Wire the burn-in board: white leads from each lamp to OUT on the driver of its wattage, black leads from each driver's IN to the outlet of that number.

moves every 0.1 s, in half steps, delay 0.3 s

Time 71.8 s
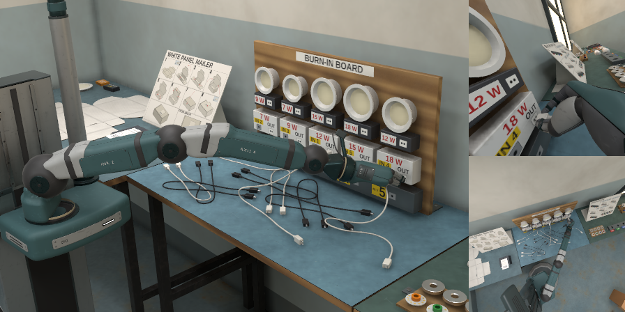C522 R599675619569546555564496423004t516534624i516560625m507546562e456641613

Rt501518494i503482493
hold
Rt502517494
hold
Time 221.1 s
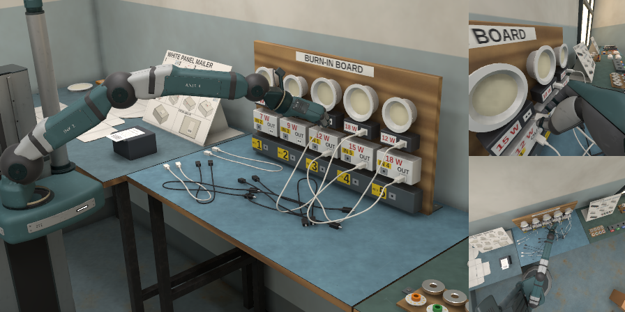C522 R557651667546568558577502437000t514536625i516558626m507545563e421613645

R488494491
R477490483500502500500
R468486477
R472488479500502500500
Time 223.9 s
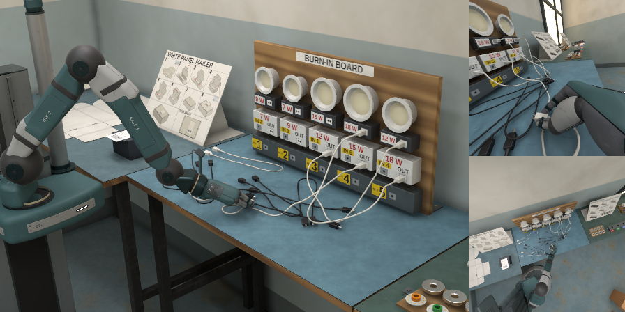C522 R501698640559562552566500425002t515535625i516560627m507545563e404593635

hold
hold
hold
R499506497509506486500t502519493i502478491
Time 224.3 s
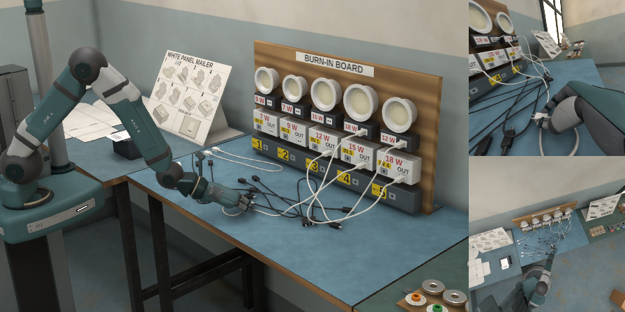C522 R501699640559562552566500425002t515535625i517560627m507545563e404593635

R500510496520512475500t502516495i502481493
R503512492524514469500t502515496i502483494
R506512489524512469500t501514496i502485495
R506510489517508478500t501513496i501486495
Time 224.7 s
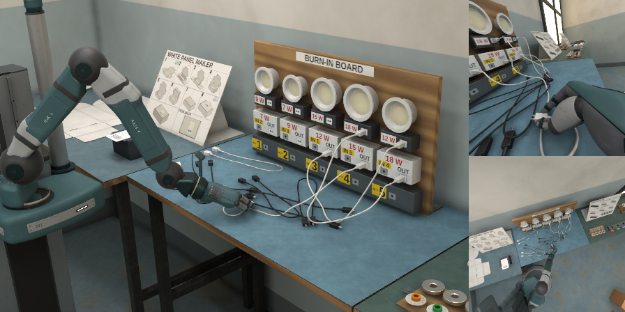C522 R501699640562559552565499424002t514535625i517559627m507545563e405594635

Ri501487496
R501504498t500513496
Ri501488496
Rt500512497
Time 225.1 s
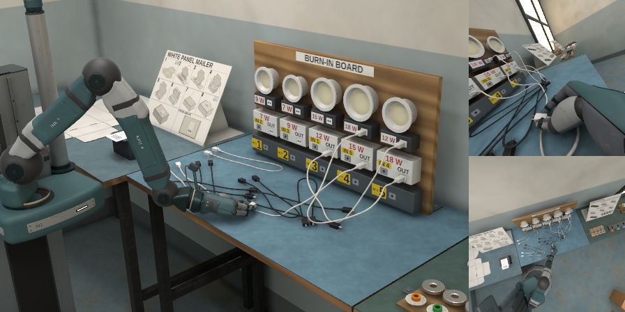C522 R502700639575538554559500419004t516533625i516559627m507545563e412601634

Rt500513496
Rt500519494i503483494m500500501
R501502498t501523492i504478491
R494484493500502500500m500501500
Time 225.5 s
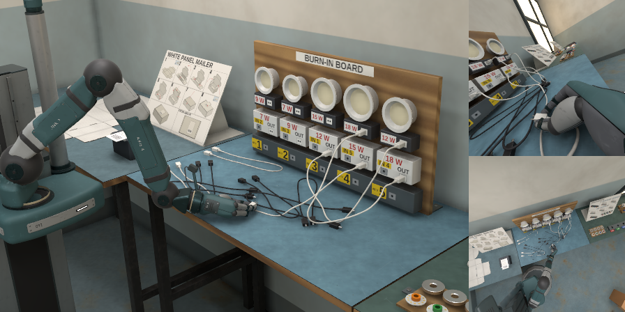C522 R502700639576536554559500419004t516532625i516558626m507545563e413602634

R487460489t501523492m500500499
R482442485500504500500
R480440486
R486458491500502500500
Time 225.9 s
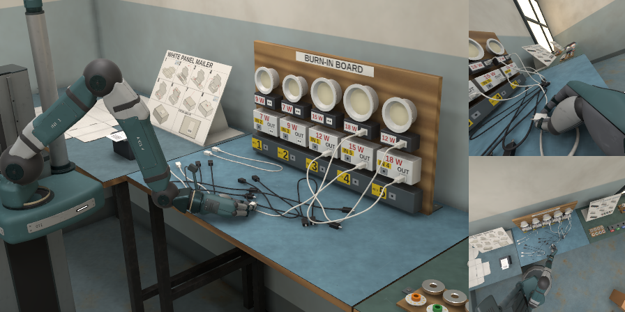C522 R502699638576536554558500419003t516533625i517558626m507545564e412601634

hold
hold
hold
hold
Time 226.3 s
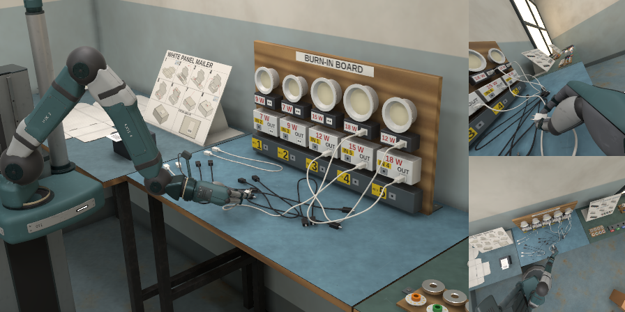C522 R498688635577536553557500418003t515533625i517558626m507545563e403593634

hold
hold
R539464516495494507500
R577428533489488513500
R597408542485486518500
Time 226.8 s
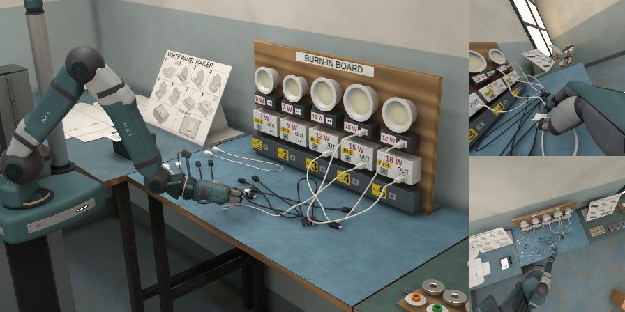C522 R498688635577536553557500418003t515533625i517558626m507545563e403592634

R598410541486486520500
R598410541486486520500
R598410541485486518500
R598410541485486518500
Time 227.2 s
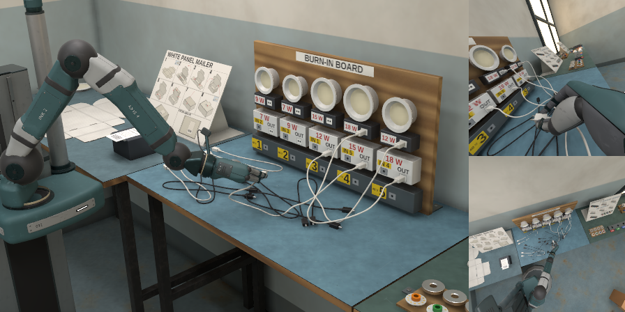C522 R513675642569547555563499422003t515533625i517558626m507545563e398589636

R600412541485486518500
R597418542486486516500
R592430545486486514500
R578464544490488509500
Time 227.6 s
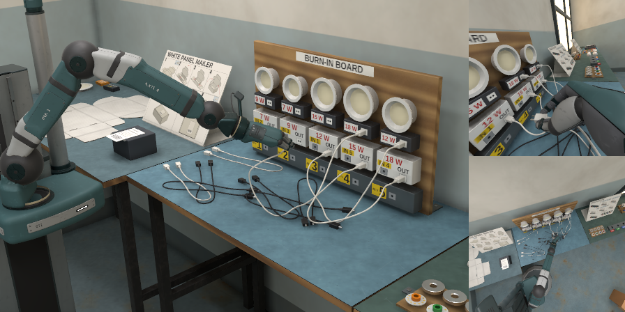C522 R533657651556561556570500429003t514533625i517558626m507545563e400590639

R561498542496492505500
R543520539499494502500
R534524534500496500500
R526518527501496498500
